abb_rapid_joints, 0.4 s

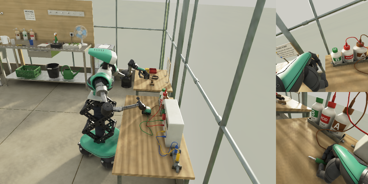R joints 39 61 -43 104 80 -48 9, 503 -191 3, -15 33 -93, 91 42 0, 7, tips 18 31 106, 18 63 107, 6 43 73, -10 40 66, -21 39 59. L joints 53 29 -22 137 27 -115 64, 470 133 272, 27 -25 -93, -93 -30 -19, 14, tips 18 -26 106, 17 -67 108, 7 -43 74, -10 -40 66, -22 -39 59. Torso joints 219. Base. Camera 430 -1877 1111, -1 89 -45, 100 3 5
T_ROB_R: MoveAbsJ [39.1,61.0,-43.5,104.3,79.5,-47.6,8.7], vmax, fine, tool0;
T_ROB_R: g_MoveTo 7.0;
T_ROB_R: Set_thumb [17.7,31.3,105.5];
T_ROB_R: Set_index [17.8,63.1,107.3];
T_ROB_R: Set_middle [6.0,43.5,73.3];
T_ROB_R: Set_ring [-9.7,39.9,65.6];
T_ROB_R: Set_little [-21.4,39.2,59.2];
T_ROB_L: MoveAbsJ [52.7,29.2,-22.3,137.3,27.2,-114.6,63.6], vmax, fine, tool0;
T_ROB_L: g_MoveTo 13.9;
T_ROB_L: Set_thumb [17.5,-26.4,106.4];
T_ROB_L: Set_index [17.2,-67.2,107.6];
T_ROB_L: Set_middle [6.6,-43.5,74.0];
T_ROB_L: Set_ring [-9.9,-40.1,66.3];
T_ROB_L: Set_little [-21.6,-39.3,59.0];
Set_torso [218.6];
Set_base [0.0,0.0,0.0];

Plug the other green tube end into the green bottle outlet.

T_ROB_R: MoveAbsJ [38.6,60.2,-44.1,103.8,78.3,-46.8,8.5], vmax, fine, tool0;
T_ROB_R: g_MoveTo 10.4;
T_ROB_R: Set_thumb [17.6,29.8,106.7];
T_ROB_R: Set_index [17.3,63.4,107.8];
T_ROB_R: Set_middle [6.0,43.5,73.8];
T_ROB_R: Set_ring [-9.7,40.0,66.1];
T_ROB_R: Set_little [-21.4,39.3,59.8];
T_ROB_L: MoveAbsJ [52.7,29.2,-22.3,137.2,27.1,-114.5,63.6], vmax, fine, tool0;
T_ROB_L: Set_thumb [17.5,-26.6,106.3];
T_ROB_L: Set_index [17.6,-67.3,108.1];
T_ROB_L: Set_middle [6.6,-43.5,73.9];
T_ROB_L: Set_ring [-9.9,-40.1,66.1];
T_ROB_L: Set_little [-21.4,-39.3,59.1];
Set_base [0.2,0.0,0.0];
